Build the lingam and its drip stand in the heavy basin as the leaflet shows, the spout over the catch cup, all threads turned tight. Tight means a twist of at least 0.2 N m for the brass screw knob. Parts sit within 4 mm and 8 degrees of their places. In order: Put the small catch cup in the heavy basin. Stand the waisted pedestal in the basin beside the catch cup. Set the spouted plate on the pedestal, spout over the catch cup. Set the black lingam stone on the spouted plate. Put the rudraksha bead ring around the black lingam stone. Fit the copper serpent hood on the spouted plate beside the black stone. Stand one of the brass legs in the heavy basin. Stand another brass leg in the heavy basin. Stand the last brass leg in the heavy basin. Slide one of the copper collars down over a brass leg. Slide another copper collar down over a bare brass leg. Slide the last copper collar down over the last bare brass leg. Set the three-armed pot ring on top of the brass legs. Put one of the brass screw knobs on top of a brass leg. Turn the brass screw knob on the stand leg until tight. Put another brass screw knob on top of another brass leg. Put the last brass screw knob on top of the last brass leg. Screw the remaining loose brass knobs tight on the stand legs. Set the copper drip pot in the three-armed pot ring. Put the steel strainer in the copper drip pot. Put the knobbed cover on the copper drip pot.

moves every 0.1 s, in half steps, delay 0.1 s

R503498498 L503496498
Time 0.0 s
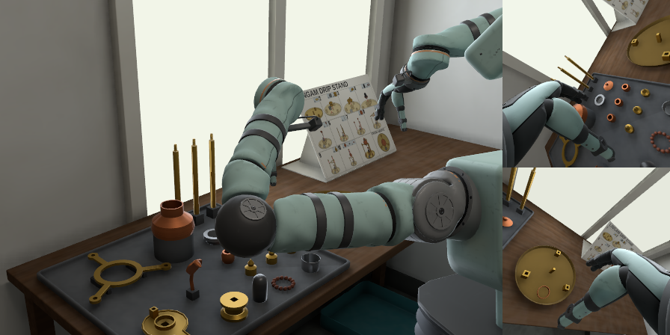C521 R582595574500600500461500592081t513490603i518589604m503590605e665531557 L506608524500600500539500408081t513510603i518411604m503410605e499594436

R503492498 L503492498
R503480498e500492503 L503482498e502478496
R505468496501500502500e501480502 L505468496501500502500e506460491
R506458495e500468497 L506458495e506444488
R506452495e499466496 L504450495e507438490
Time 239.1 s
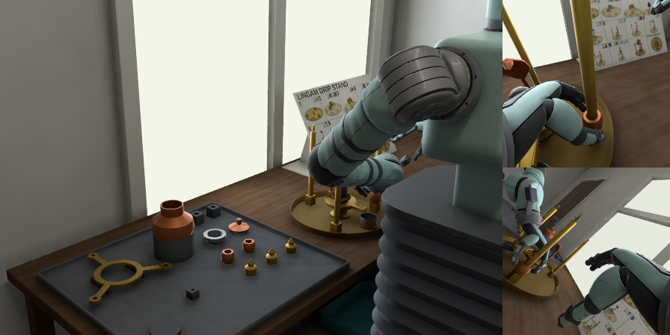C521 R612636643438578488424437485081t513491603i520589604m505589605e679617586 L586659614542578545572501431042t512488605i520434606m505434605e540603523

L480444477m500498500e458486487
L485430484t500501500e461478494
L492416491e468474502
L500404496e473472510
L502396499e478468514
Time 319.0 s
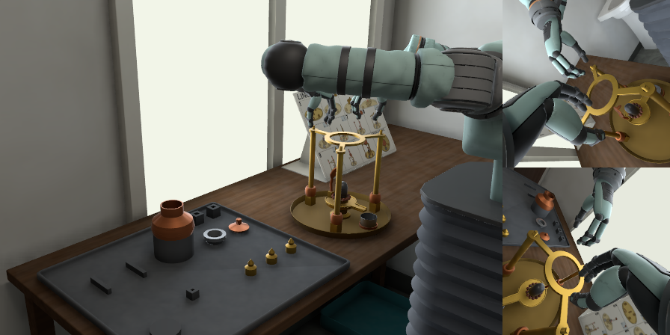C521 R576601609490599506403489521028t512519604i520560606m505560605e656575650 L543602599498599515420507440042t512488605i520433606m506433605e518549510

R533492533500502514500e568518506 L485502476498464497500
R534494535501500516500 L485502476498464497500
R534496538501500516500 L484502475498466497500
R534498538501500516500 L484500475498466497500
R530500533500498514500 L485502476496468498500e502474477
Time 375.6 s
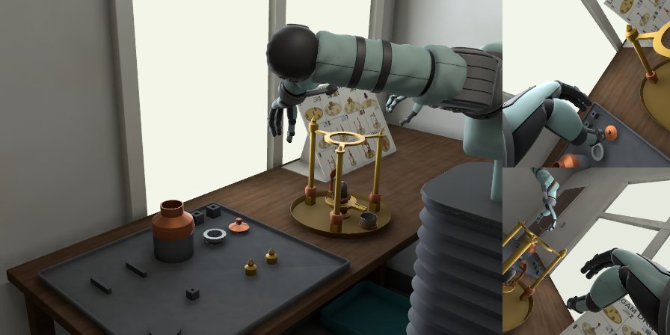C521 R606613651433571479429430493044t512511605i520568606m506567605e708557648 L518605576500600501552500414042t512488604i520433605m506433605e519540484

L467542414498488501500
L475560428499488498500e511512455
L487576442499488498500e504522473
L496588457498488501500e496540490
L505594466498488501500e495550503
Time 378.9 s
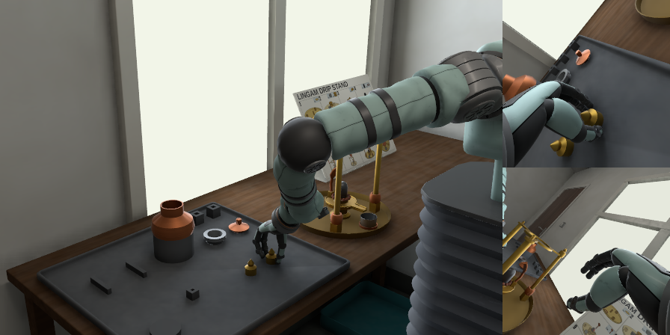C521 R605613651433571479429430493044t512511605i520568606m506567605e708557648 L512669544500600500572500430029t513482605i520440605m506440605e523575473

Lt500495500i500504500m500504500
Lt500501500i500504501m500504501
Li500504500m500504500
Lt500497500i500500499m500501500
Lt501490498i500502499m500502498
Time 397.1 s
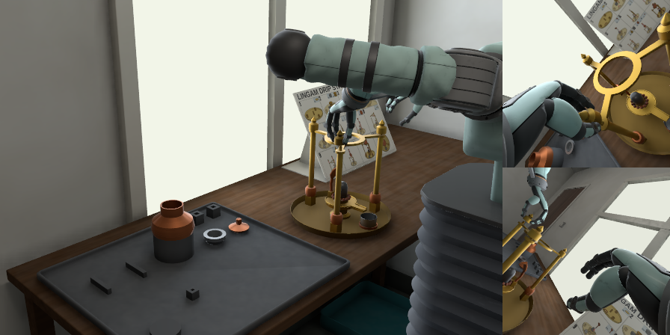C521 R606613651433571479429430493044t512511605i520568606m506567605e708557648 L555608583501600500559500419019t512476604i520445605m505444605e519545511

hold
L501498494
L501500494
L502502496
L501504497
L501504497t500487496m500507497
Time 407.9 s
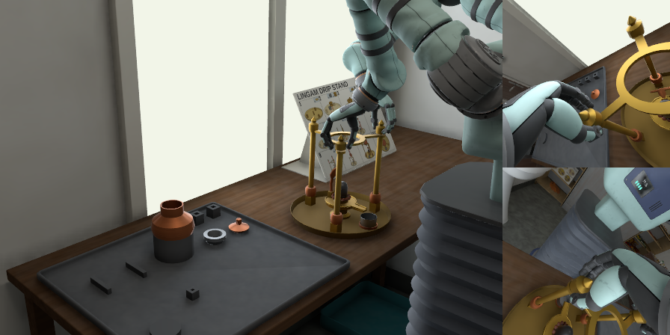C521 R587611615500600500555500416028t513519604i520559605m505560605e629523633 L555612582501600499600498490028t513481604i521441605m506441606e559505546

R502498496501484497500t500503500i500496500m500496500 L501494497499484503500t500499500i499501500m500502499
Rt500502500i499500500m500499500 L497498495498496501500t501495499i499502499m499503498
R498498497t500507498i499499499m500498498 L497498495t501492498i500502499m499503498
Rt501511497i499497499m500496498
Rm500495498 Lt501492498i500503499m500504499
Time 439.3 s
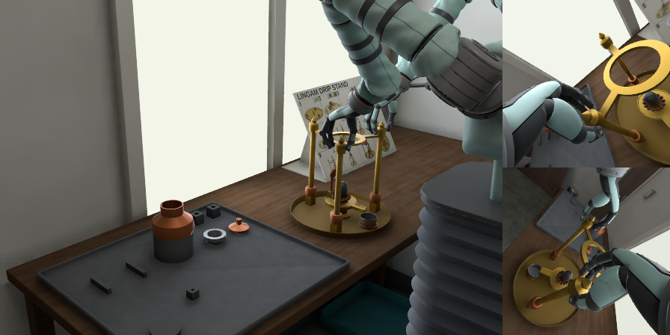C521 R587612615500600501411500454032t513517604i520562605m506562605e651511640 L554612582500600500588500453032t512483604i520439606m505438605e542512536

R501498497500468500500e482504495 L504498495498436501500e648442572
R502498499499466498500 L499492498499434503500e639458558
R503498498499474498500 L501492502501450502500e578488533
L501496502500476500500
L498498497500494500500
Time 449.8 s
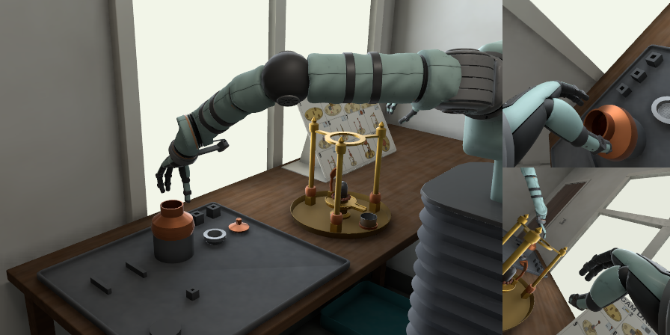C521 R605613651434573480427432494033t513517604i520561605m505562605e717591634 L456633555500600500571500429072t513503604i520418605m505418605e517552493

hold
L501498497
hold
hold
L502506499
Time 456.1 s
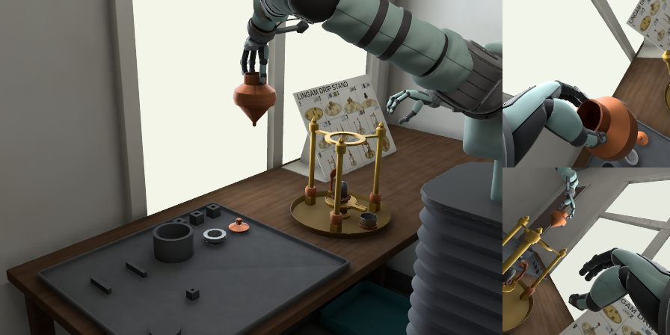C521 R605613651433571480428431493033t513517604i520561605m505562605e716592633 L505571581499600500545500411047t513492604i520433605m505432605e526516488

L595514544500512500500e508482550
L595514544500510500500e512480556
L595516544502510499500e513484561
L595516544502512499500
L593514542500512500500
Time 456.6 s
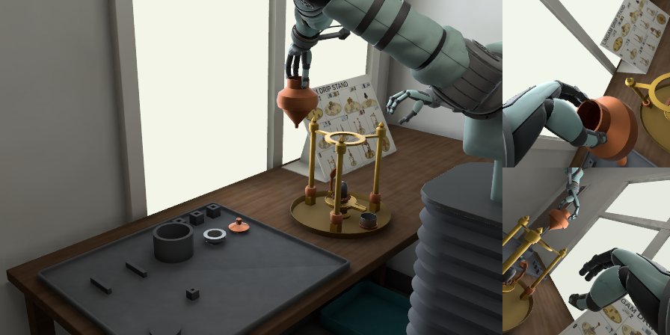C521 R606613651433571480428431493033t513517604i520561605m505562605e716592633 L531576595500600500535500406047t513492604i520433605m505432605e529511502

L587522539500510500500
L579532535502508499500
L566544525
L551552517
L540550510
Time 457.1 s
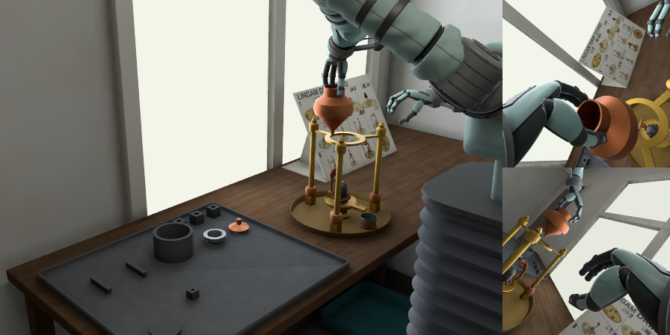C521 R606613651433571479428431493033t513517604i520561605m505562605e716592633 L554585606500600500528500404047t513492604i520433605m505432605e534511520

L530542507
L521528503
L514516500
L506506498
hold
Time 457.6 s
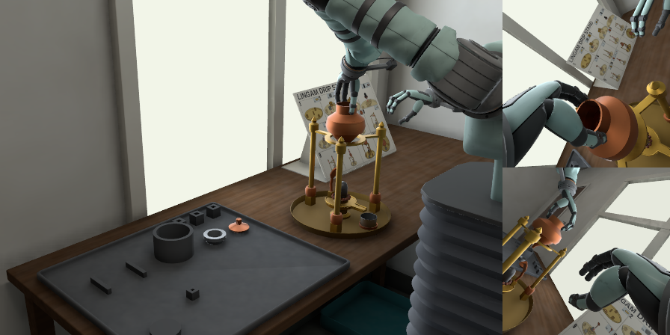C521 R606613651433571479428431493033t513517604i520561605m505562605e716592633 L562596608500600500528500404047t513492604i520433605m505432605e535516529

hold
hold
hold
hold
L498496494
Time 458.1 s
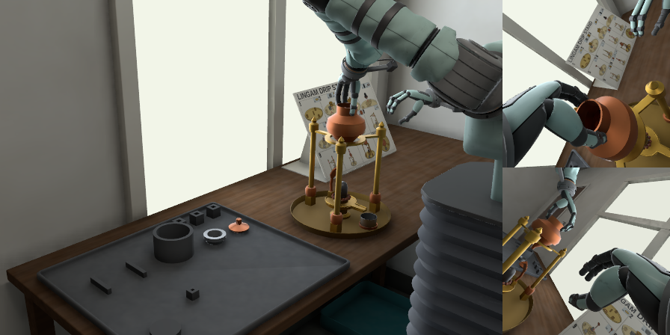C521 R606613651433571479428431493033t513517604i520561605m505562605e716592633 L562596608500600500528500404047t513492604i520433605m505432605e535516529

hold
hold
hold
L501502497
L502508496
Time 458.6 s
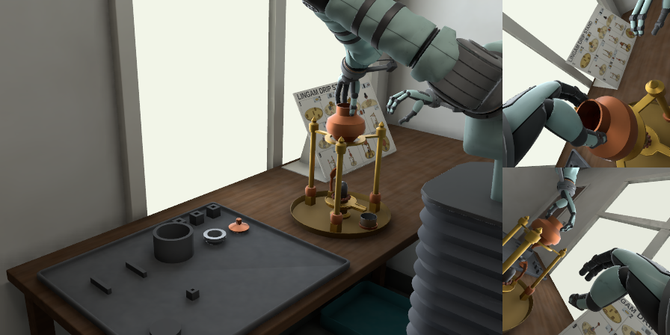C521 R606613651433571479428431493033t513517604i520561605m505562605e716592633 L562596608500600500528500404047t513492604i520433605m505432605e534516529

L502506496
L501502497
L501504497e504500507
L500506496
L500504496
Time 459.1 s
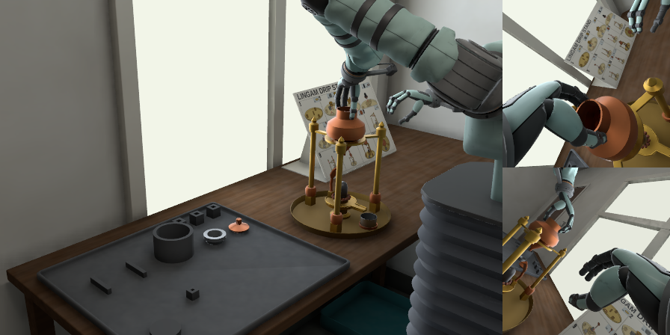C521 R606613651433571479428431493033t513517604i520561605m505562605e716592633 L562599608500600500528500404047t513492604i520433605m505432605e534518530

L501504497
L501500497
hold
hold
hold
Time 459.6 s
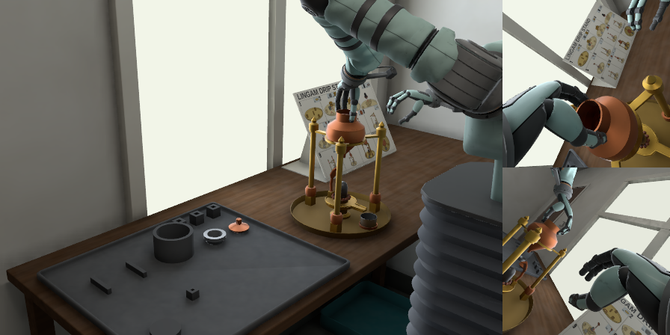C521 R606613651433571479428431493033t513517604i520561605m505562605e716592633 L562600608500600500528500404047t513492604i520433605m505432605e534518531

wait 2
Lt500490499i499505499m500505499
Lt499500500i500501500m500501500
Lt500501500i500499500m500499500
Lt500501500i500498500m500498500
Lt500501500i500497500m500497500
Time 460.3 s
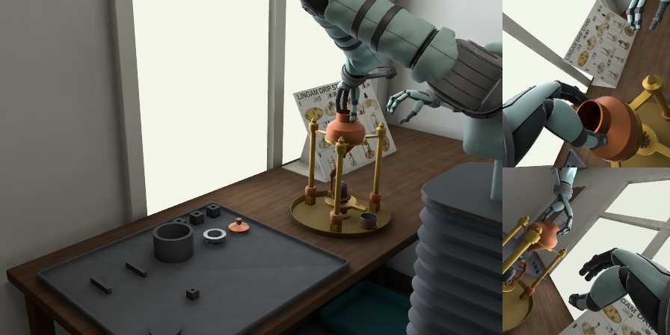C521 R606613651433571479428431493033t513517604i520561605m505562605e716592633 L562600608500600500528500404051t512494604i520431605m505431605e534518531

Lt500502500i500497500m500497500
Lt500508500i500491500m500491500
Lt500506500
Lt500503500
hold
L500498496
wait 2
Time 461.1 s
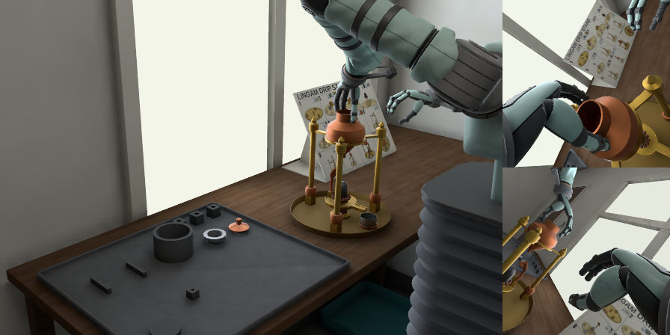C521 R606613651433571479428431493033t513517604i520561605m505562605e716592633 L562600608500600500528500404066t512500605i520422605m505421605e534518531

L501482497
L498466497t501503500i500497500m500497500
L487452491500498500500
L470450483500496500500
L442470473500492500500
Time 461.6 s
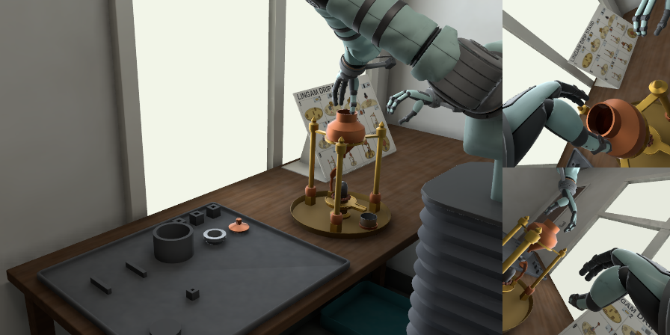C521 R606613651433571479428431493033t513517604i520561605m505562605e716592633 L560593607500600500529500404071t513503604i520419605m505419605e535514528

L417492463500488500500
L402504458500486500500
L399506458500486500500
L402508458500484500500e479514449
L404512457500484500500e483516454
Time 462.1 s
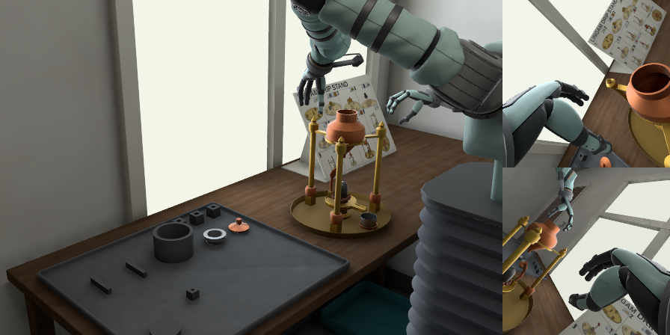C521 R605613651433571480428431493033t513517604i520561605m505562605e716592633 L535592597500600500540500408072t513503604i520419605m505419605e528516512

L405520459500486500500e483520459
L409532458498486501500
L415546460499484503500
L421560462501486502500
L431572466500488500500
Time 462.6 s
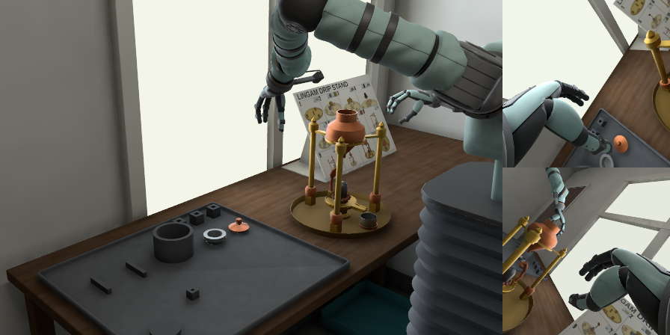C521 R606613651433571480428431493033t513517604i520561605m505562605e716592633 L510602587500600500552500415072t513503604i520419605m505419605e523522501

L442580468500488500500
L450586470501488502500
L454590472501488502500
L457590473501488502500
L457592473501490502500e491564513
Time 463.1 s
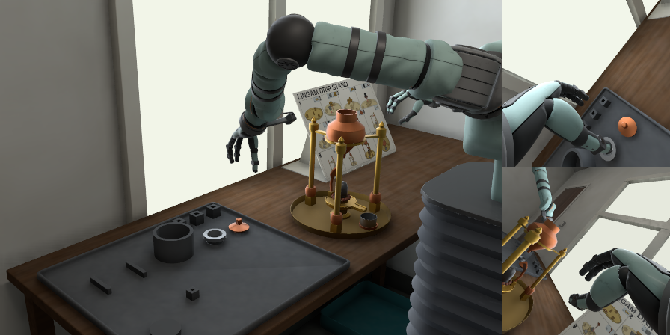C521 R606613651433571480428431493033t513517604i520561605m505562605e716592633 L495626579501600500562499421072t513503604i520419605m505419605e518537500

L455590474501490502500
L456588476501490502500
L460582478501490502500
L465574479501490502500
L472560482501492502500
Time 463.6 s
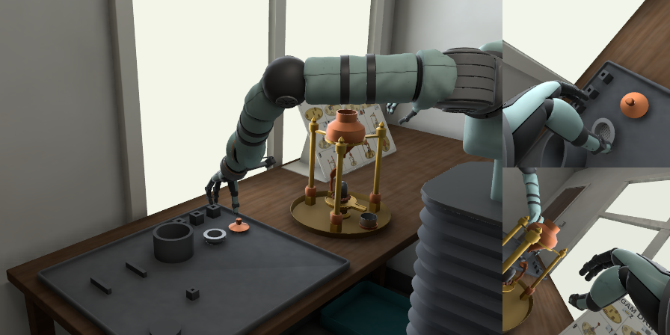C521 R605613651433571480428431493033t513517604i520561605m505562605e716592633 L482651572500600499569499427072t513503604i520419605m505419605e517556503

L477546486
L485532491501496502500
L490518495
L496508498
hold
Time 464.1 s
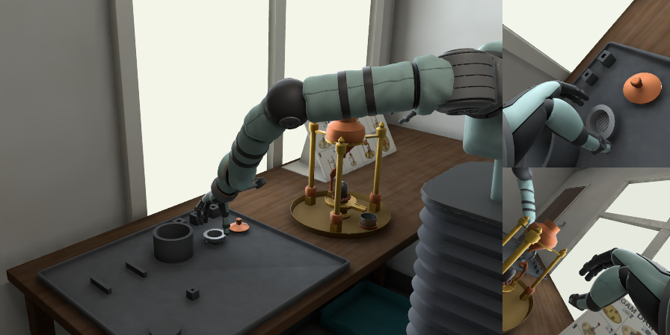C521 R605613651433571480428431493033t513517604i520561605m505562605e716592633 L477662569500600500572500430072t513503604i520419605m505419605e518566506

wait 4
L503496501
hold
hold
hold
L501510497
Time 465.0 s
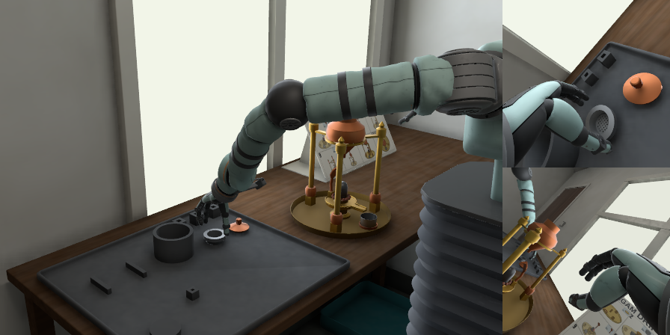C521 R605613651433571480428431493033t513517604i520561605m505562605e716592633 L477662570500600500572500430072t513503604i520419605m505419605e519567506

L501522497t500497500i500503500m500503500
L503522498t500495500i500505500m500505500
L503516498t500495500i500505500m500505500
L501508497t500495500i500505500m500505500
Lt499495500i500505500m500505500
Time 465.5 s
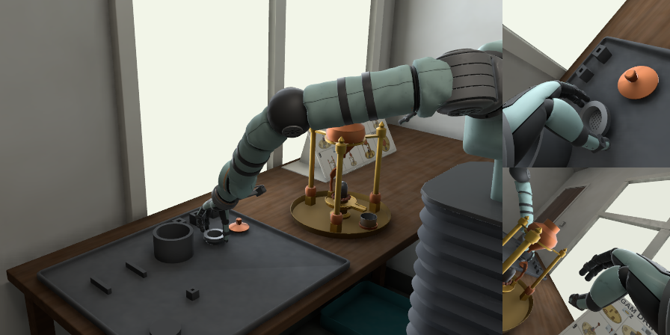C521 R605613651433571480428431493033t513517604i520561605m505562605e716592633 L477667569500600500572500430063t513499605i520423605m505423605e520571507

Lt499495500i500505500m500505500
Lt500495500i500505500m500505500
Lt500496500i500505500m500505500
Lt500499500i500501500m501500500
Lt500495500i499502500m500501500
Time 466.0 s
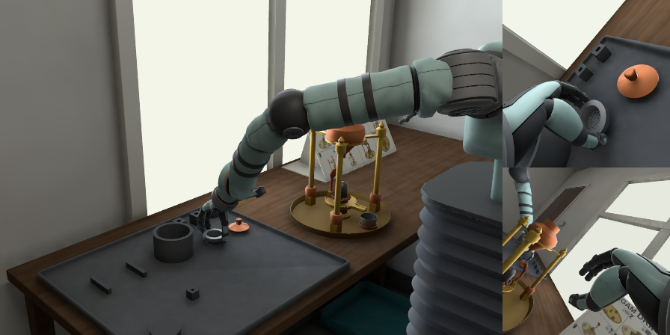C521 R606613651433571480428431493033t513517604i520561605m505562605e716592633 L477667569500600500572500430052t513494605i521430605m505429605e520571507

Lt500490500i499503500m500503499
Lt501488500i499505500m500505499
hold
Lt501489499i500506500m500506499
hold
L502496499
L502484499
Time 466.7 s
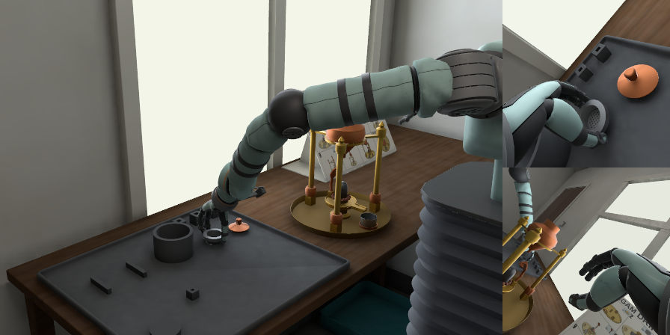C521 R605613651433571480428431493033t513517604i520561605m505562605e716592633 L477667569500600500572500430051t513493605i521430605m505429605e520571507

L502468499
L504446500e490452495
L506430498500502500500
L511414502499504498500
L518402505501508497500
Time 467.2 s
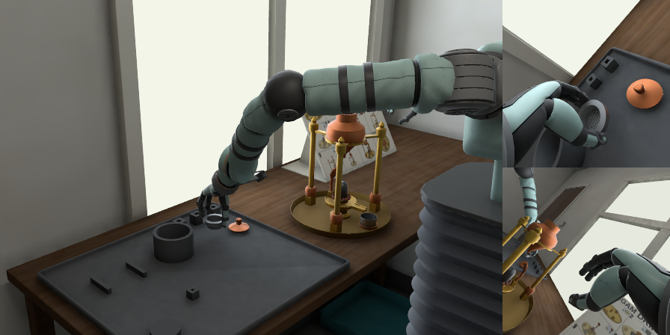C521 R605613651433571480428431493033t513517604i520561605m505562605e716592633 L478654570499600500571500430051t513493604i521430605m505429605e518562505

L523400507502510499500
L527400509500510500500
L528398511499510498500
L526398512499512498500
L525398510499512498500e513438482
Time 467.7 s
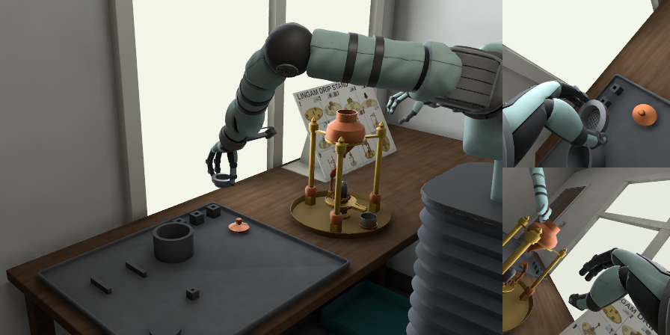C521 R605613651433571479428431493033t513517604i520561605m505562605e716592633 L484627573500600500564501423051t513493604i521430605m505429605e518541499

L528398511499512498500e514446477
L531400511499512498500e517444482
L535402513499512498500
L548410519500512500500
L562420527500514500500
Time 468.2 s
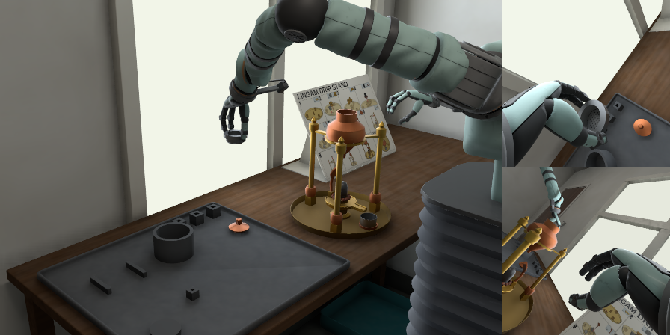C521 R605613651433571480428431493033t513517604i520561605m505562605e716592633 L492601577500600500555500417051t513493604i521430605m505429605e522525494

L573436532499514498500
L583452537499514498500
L589472538500514500500
L594486540500512500500e514474541
L594494540501512497500e517474549
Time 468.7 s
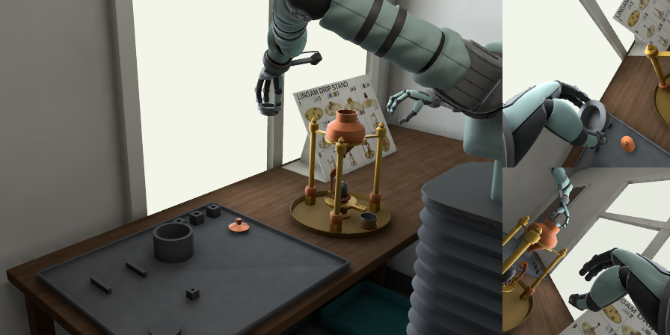C521 R605613651433571480428431493033t513517604i520561605m505562605e716592633 L514588587500600500544500410051t513493604i521430605m505429605e526516496

L594496540502512499500e515482550
L594496540500510500500
L594496540500510500500
R501496497 L590498537502512499500
L586498535501512497500
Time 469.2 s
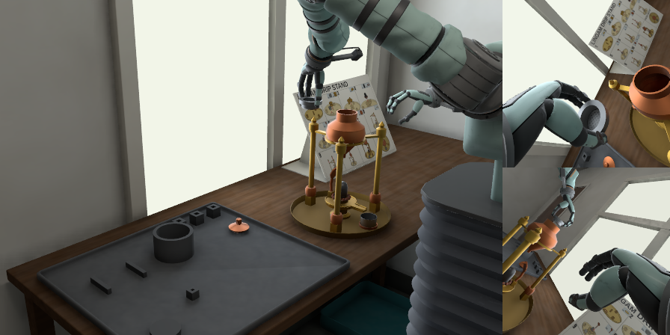C521 R606613651433571479428431493033t513517604i520561605m505562605e716592633 L540588599500600500535500406051t513493604i521430605m505429605e531510511

L579498530499510498500
L567500526500508500500
L553506520
L540514515502502499500
L527514509
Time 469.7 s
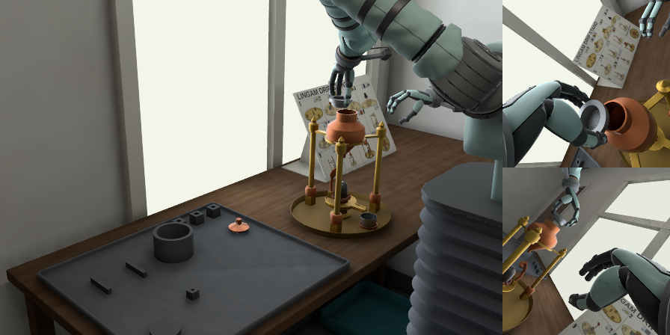C521 R606613651433571479428431493033t513517604i520561605m505562605e716592633 L559590607500600499528500404051t513493604i521430605m505429605e537509524

L517508504e510502520
L509504499
hold
L501496497
hold
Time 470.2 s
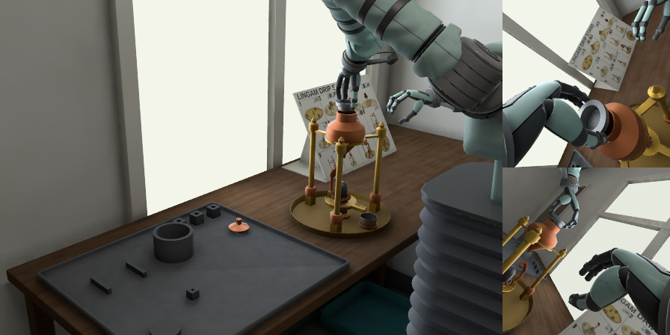C521 R606613651433571480428431493033t513517604i520561605m505562605e716592633 L562592608500600500528500404051t513493604i521430605m505429605e538510529

hold
L500500496
L502504496
L502504496
L502504496
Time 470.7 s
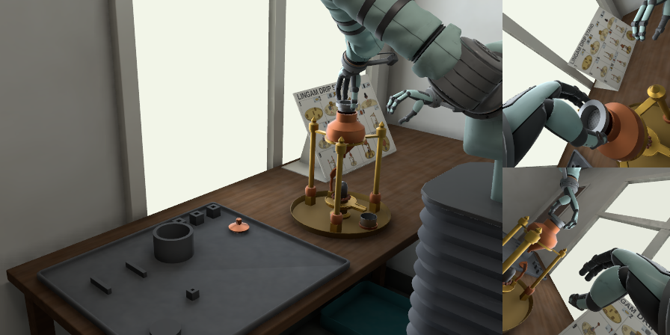C521 R606613651433571479428431493033t513517604i520561605m505562605e716592633 L562593608500600500528500404051t513493604i521430605m505429605e538510529

L500508496
L500512496
L501512497
L501508497
hold
